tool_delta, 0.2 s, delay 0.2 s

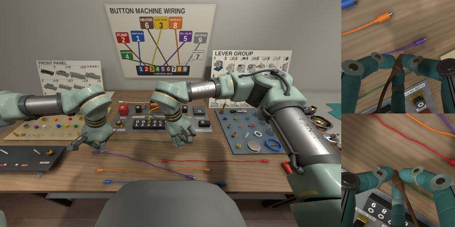R 56 432 298, 29 96 -1, -95 29 8, 9, tips 0 -15 145, 9 5 145, -10 6 145. L -286 430 270, -29 96 -1, -94 -29 -16, 9, tips 0 14 144, 10 -6 144, -11 -6 144. Base. Head 0 42. Camera 547, 0 68 73, 100 0 0

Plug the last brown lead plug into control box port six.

R492403457500493495491t500510495i487494492m513493492 L490431410501492511491t500494497i487504493m513504493 B500500500
